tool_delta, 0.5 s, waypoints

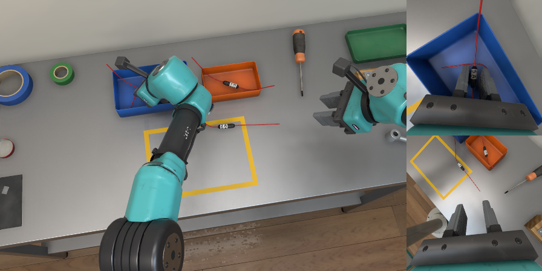R 260 720 323, -55 79 26, 43 1 90, 34. L -157 881 455, -46 84 30, 54 0 84, 22. Camera 910, 0 94 35, 100 0 0

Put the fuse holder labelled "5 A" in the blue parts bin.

R500500500501500499500 L521493418500502500510
